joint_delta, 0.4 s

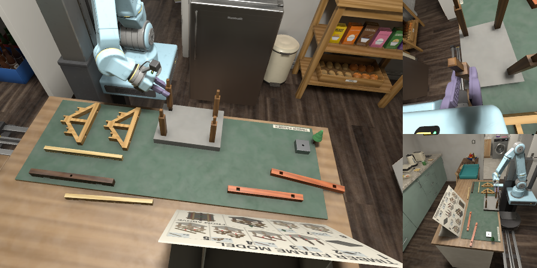R joints 94 13 9 141 59 65 15, 237 -309 125, 82 -2 -57, -2 -100 0, 17. Torso joints 478. Camera 396 -907 727, -3 60 -80, 99 11 4

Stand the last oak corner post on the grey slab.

R494504499504509488503483
